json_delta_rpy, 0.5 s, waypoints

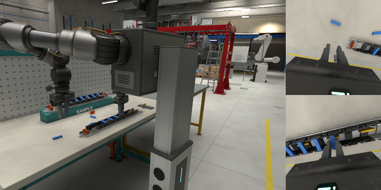R 378 -122 56, 0 0 -100, 11 -99 0, 14. L 353 300 145, 0 0 -100, 11 -99 0, 22. Base. Camera -505 712 476, 62 -75 -23, -76 -64 4

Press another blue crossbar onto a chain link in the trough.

{"right": {"position": {"x": 0.0, "y": -0.1, "z": -6.5}, "rotation": {"roll": 0.0, "pitch": 0.0, "yaw": 0.4}, "grip": 0.00}, "left": {"position": {"x": 0.0, "y": -0.2, "z": 0.1}}, "base": {"forward": 0.1, "left": 0.0, "turn_left": 0.0}}
